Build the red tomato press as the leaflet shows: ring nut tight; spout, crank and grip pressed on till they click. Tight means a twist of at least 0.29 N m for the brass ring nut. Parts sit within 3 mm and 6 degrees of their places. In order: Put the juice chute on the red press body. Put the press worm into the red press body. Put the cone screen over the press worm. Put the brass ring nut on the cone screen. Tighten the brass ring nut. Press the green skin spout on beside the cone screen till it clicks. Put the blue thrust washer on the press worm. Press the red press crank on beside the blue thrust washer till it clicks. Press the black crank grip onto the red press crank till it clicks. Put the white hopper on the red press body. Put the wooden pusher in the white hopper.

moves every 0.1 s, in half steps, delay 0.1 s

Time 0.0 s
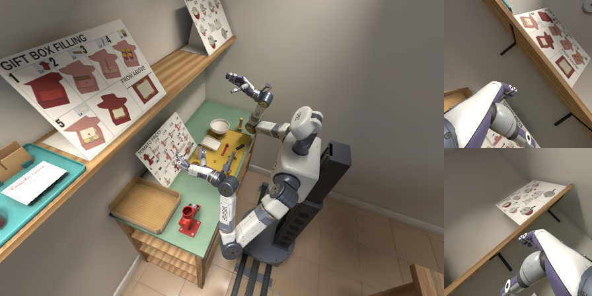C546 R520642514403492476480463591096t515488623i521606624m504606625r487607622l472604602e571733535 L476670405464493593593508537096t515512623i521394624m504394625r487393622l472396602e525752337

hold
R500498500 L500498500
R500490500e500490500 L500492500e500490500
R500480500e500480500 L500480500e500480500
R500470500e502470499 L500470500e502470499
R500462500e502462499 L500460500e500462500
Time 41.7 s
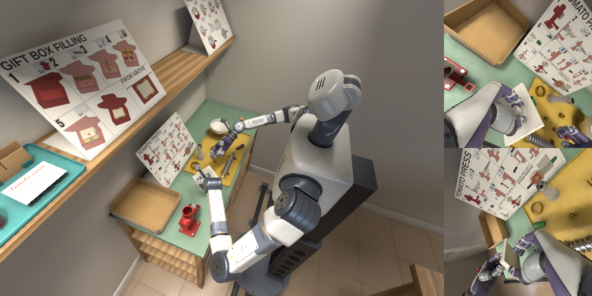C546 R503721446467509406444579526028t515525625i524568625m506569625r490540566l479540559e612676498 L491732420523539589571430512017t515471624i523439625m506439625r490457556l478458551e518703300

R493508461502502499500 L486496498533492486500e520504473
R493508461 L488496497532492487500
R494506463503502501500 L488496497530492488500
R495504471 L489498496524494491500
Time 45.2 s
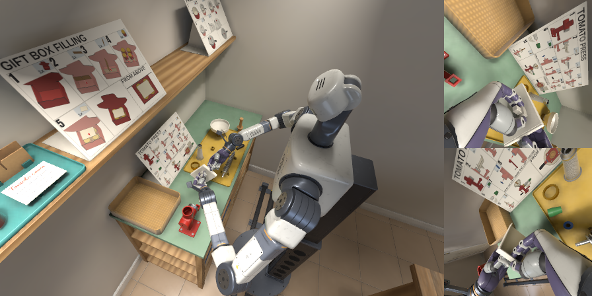C546 R498724426466511407445578529000t515538624i523553625m506552625r490540566l478539559e604683493 L487729420519506598561421493017t515471624i523439625m506439625r490457556l478458551e522704294

Rt502522492i498493497m499491495l501501497
Rt502520492r500500497
Rm499490495r500500497l501500498
Ri499492497r500500497l500500498
Rr500500497l500500498
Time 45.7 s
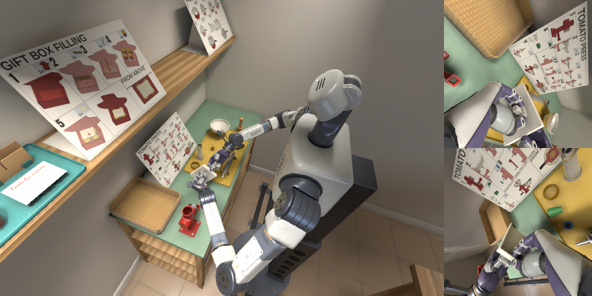C546 R498724426466511407445578529000t515540624i523553625m506553625r490540561l479540555e604683493 L487729420519506598561421493017t515471624i524439626m506439625r490457556l478458551e522704294

hold
Ri498493497r500501497l500501498
hold
hold
Rr500501498l500501498
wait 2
Rr499502499 L500500500t501489497i499506498m500505498
Lt500501500i500501500m500501500
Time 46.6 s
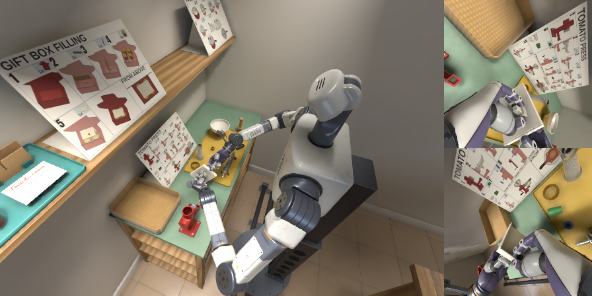C546 R498724426466511407445578529000t515540624i523552625m506553625r490542556l478542551e604683493 L487729420519506598561421493017t515471624i524439626m506438625r490457556l478458551e522704294

Lt500502500i500498500m500498500
Lt500504500i500496500m500496500
Lt500509500i500488500m500489500r500501502l500501501
Lt500512500i500483499m500484500r500503503l501503503
Lt500508500i499489499m500488500r500501505l500501504
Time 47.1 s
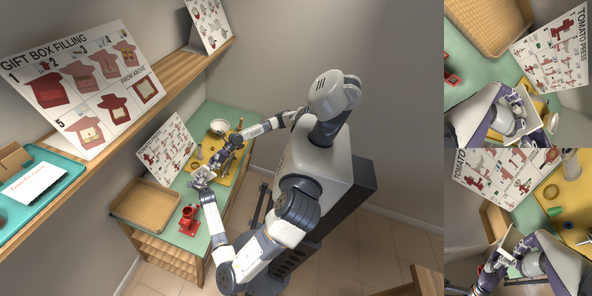C546 R498725426466511407445578529000t515540624i523553625m506552625r490543556l478542551e604684493 L487729420519506598561421493031t515477624i524431626m506431625r490458557l478459551e522704294

Lt500503500i499496500m500495500r500501503l500501503
Lr500499505l500499504
Lm500501500r500501505l501501504
L498500492r500501505l501501504
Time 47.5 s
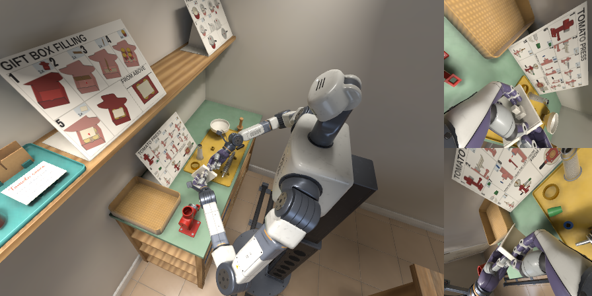C546 R498725426466511407445578529000t515540624i523553625m506552625r490543556l478542551e604684493 L487729420519506598561421493045t515483624i523423626m506423625r490459562l478460556e522704294

L496500478
L493496457501502502500
L490492443500504504500
L493486444497510512500
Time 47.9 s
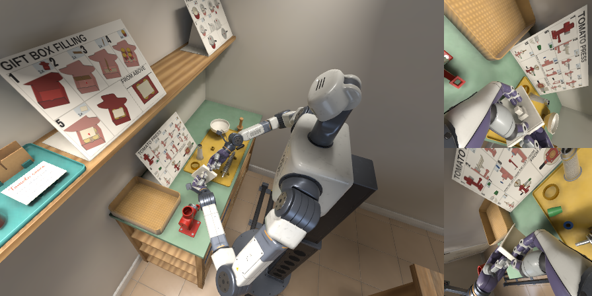C546 R498724426466511407445578529000t515540624i523553625m506552625r490543556l478542551e604684493 L486729415520506598561421493044t515483624i523424626m506423625r490460566l479461559e521701287

L499478456494518520500
L505470473491524528500
L508468485490526531500
L508476494494522525500e466464485
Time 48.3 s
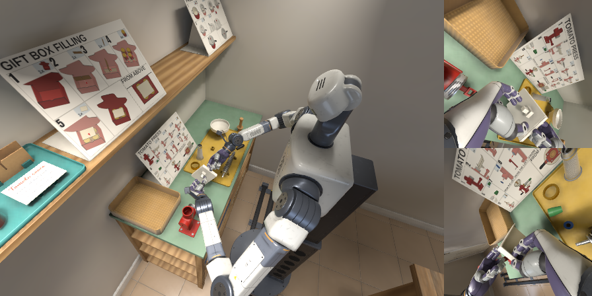C546 R498724426466511407445578529000t515540624i523553625m506552625r490543556l478542551e604684493 L486724407530514595571431488044t515483624i523424626m506423625r490460566l479461559e516693280

L505488496498512514500e479476492
hold
L502498499
hold
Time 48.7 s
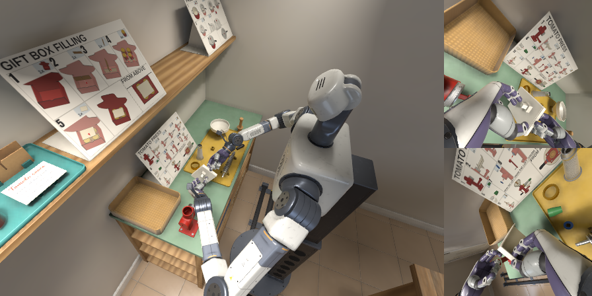C546 R498724426466511407445578529000t515540624i523553625m506552625r490543556l478542551e604683493 L487722406535518592576437484044t515483624i523424626m506423625r490460566l479461559e513690279

L500498500498502501500
L504488498496510511500
L507476497493520523500
L511470495492524530500
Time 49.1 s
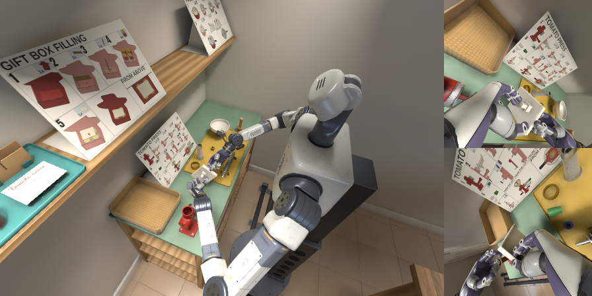C546 R498725426466511407445578529000t515540624i523553625m506552625r490543556l478542551e604683493 L488721406538521590578440481044t515483624i523424626m506423625r490460566l479461559e511687278

L513470494491526533500
R500500500 L513468494491526533500
L511466495491528533500
L513468494490528531500
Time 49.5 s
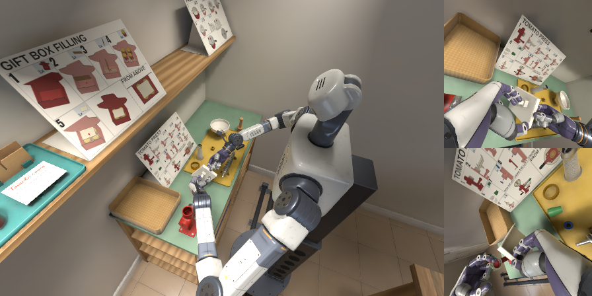C546 R498725426466511407445578529000t515540624i523553625m506552625r490543556l478542551e604683493 L491716404547535581585456470044t515483624i523424626m506423625r490460566l479461559e505680277

L513468494490528531500
Rt501518492m499491495 L513468494490526531500
L513468494490526531500
L511470495490526531500
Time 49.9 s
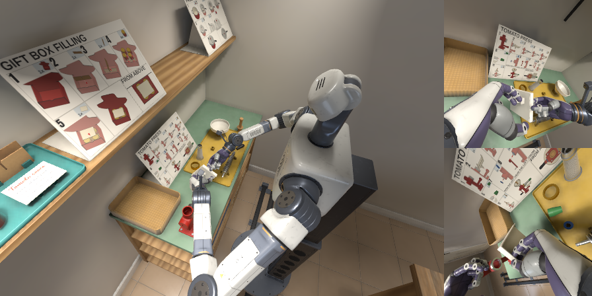C546 R498725426466511407445578529000t515540624i523553625m506552625r490543556l478542551e603683493 L493710402551550570586472457044t515483624i523424626m506423625r490460566l479461559e501674276

R500500500503500501500 L509472496491528533500
R500500496510498502500 L505474496491528533500
R497500490517492503500 L499478494490528531500
R498498486523488502500 L495480494492528530500
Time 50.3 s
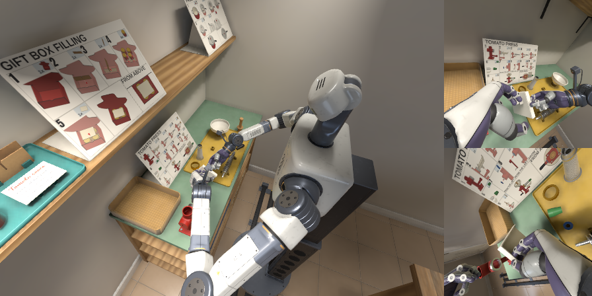C546 R498725425467515407444577532000t515540624i523553625m506552625r490543556l478542551e603683493 L495705401550565557581487443044t515483624i523424626m506423625r490460566l479461559e496667277

R499498483529486501500 L489484492492528530500
R499498480532486502500 L484488494492528530500
R497498479533486504500 L481490493492528530500
R498500481533486504500 L477492493492528530500
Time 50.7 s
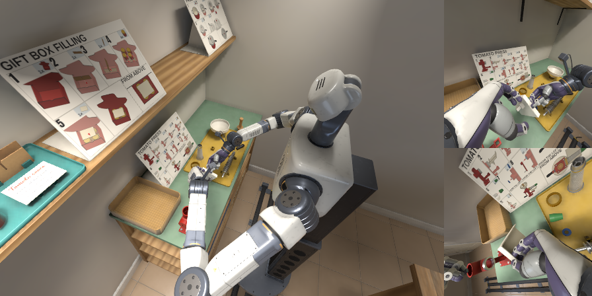C546 R498725422475532409440569540000t515540624i523553625m506552625r490543556l478542551e598684492 L492703399545578544571500429044t515483624i523424626m506423625r490460566l479461559e493661278

R498500481533486504500 L474494492492528530500e483468506
R498498481532484502500 L470498492492528530500e482466509
R497498479533484504500t500518493m500492496 L471498494493528532500e486472507
R497498479533486504500 L471498494493528532500
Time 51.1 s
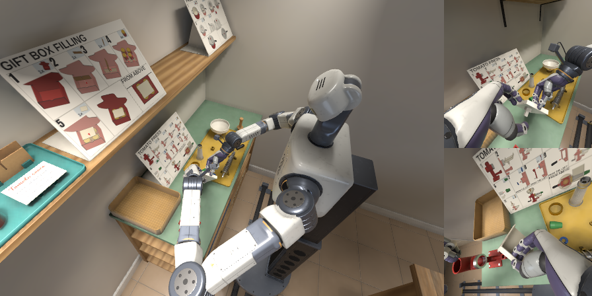C546 R498726419483551416434558548000t515540624i523553625m506552625r490543556l478542551e592685491 L487702397535588532555509417044t515483624i523424626m506423625r490460566l479461559e490656279

R498500477533486504500 L472498493492528530500
R498502477534486502500 L472498491492528530500
R498502477532484502500 L471498490492528530500
R497502475533484504500e455504484 L472498491492528530500
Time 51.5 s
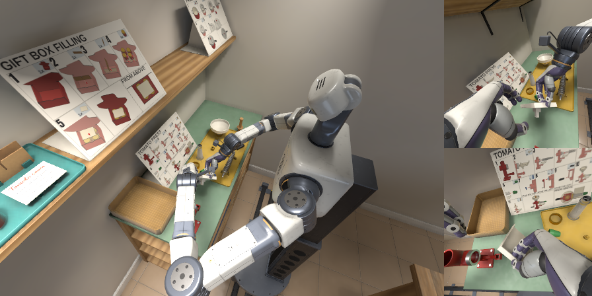C546 R497727415489568428428545553000t515540624i523553625m507552625r490543556l478542551e585687488 L481702396521595523536514408044t515483624i523424626m506423625r490460566l479461559e488652281

R497504475533486504500e452504483 L472500491492528530500
R495506471533486504500 L472498493492530530500
R496508469532486502500 L472500493492530530500
R495508467532484502500 L471498494494530529500
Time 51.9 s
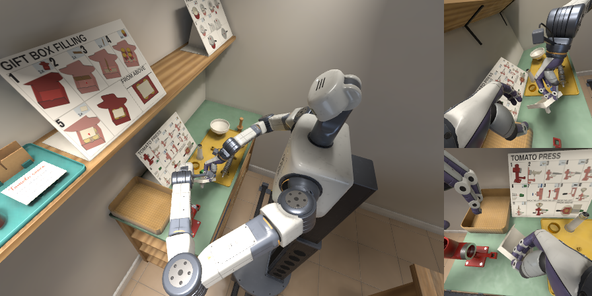C546 R497728410494582443421531553000t515540624i523553625m507552625r490543556l478542551e576688484 L474702394505599515515514402044t515483624i523424626m506423625r490460566l479461559e486650282

R493510466533486504500 L471500496494530529500
R492514464533484504500 L470500497492530530500
R492516464533486504500 L473500500492528530500
R493518461535486503500 L470500501494530529500
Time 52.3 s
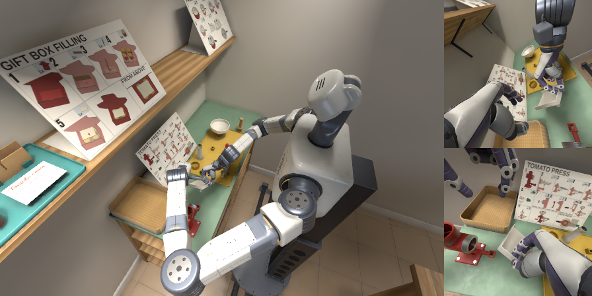C546 R496731405497592461416518551000t515540624i523553625m507552625r490543556l478542551e566690477 L468702393488599511492511401044t515483624i523424626m506423625r490460566l479461559e485648284

R493518457533486504500 L470502503494530529500
R492518455533484504500 L469502504494532529500
R491522458532484502500e448500447 L469502506491530528500
R491522458532486502500e449498444 L470500508493530528500
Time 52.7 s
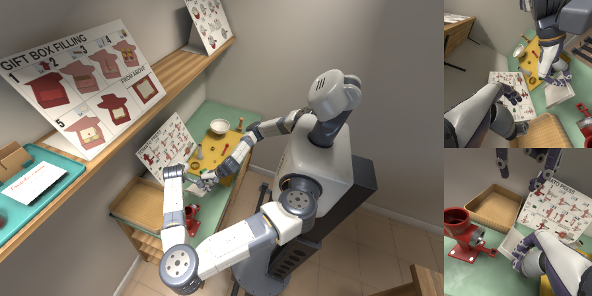C546 R494735397497598483411505544000t515540624i523553625m507552625r490543556l478542551e557692467 L462702393472595512471503404044t515483624i523424626m506423625r490460566l479461559e484648287

R491520458532486502500e454498445 L471500509493530528500
R493516466526488503500e466500452 L469502508493532528500
R495510476519492502500e476498467 L468502507493532528500
L468502507493532528500
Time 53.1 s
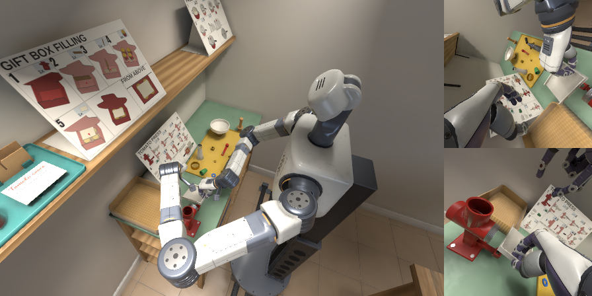C546 R492738391497600502407496537000t515540624i523553625m507552625r490543556l478542551e549691458 L455703395457589515452492413044t515483624i523424626m506423625r490460566l479461559e482647291

L470500508493530528500
L477500507495524522500
L482500504496516515500
L492500502497508508500
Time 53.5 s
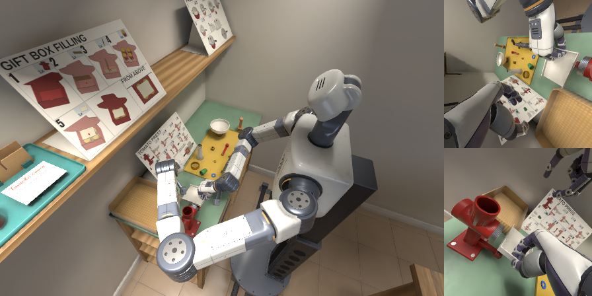C546 R492739390496600504407495536000t515540624i523553625m507552625r490543556l478542551e549691457 L449702397447582520439480423044t515483624i523424626m506423625r490460566l479461559e481647293

R499500498
L500500500
hold
hold
